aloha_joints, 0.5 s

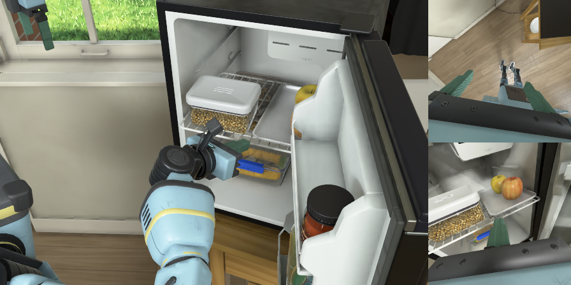R joints 131 67 -104 126 -138 57 72, 538 -283 1291, 95 9 -30, 9 -100 0, 0. L joints 163 39 -110 84 -44 115 -132, 351 252 1430, 0 0 -100, 0 -100 0, 110. Torso joints 504. Camera 15 -830 1906, 49 61 -62, 75 -66 -4
[2.843, 0.672, -1.916, 1.470, -0.766, 2.011, -2.307, 1.00, 2.286, 1.166, -1.809, 2.197, -2.402, 0.992, 1.254, 0.00, 0.504]

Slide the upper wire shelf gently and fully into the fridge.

[2.839, 0.672, -1.918, 1.471, -0.767, 2.009, -2.308, 1.00, 2.109, 1.206, -1.822, 2.263, -2.771, 0.840, 1.436, 0.00, 0.505]
